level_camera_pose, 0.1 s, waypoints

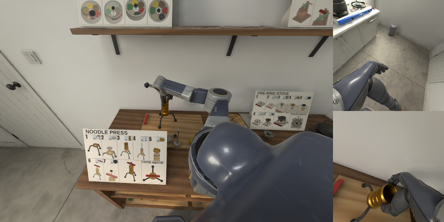R -11 484 667, 0 100 0, 34 1 94, 47, tips 13 15 124, 25 77 125, 6 77 125, -10 41 57, -21 41 51. L -557 255 -189, -19 70 69, 70 -40 59, 96, tips 15 12 123, 21 -106 124, 4 -106 125, -13 -107 122, -28 -104 102. Base. Head -47 40. Camera 688, 0 64 76, 100 0 0
R497621417500600500534501594047t500500500i500500500m500500500r500500500l500500500 L361564203481570569570460559096t500500500i500500500m500500500r500500500l500500500 B500500500 E500500

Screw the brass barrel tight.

R497621417499600499555502583033t505530493i498486498m500487497r501500500l501499501 B500500501
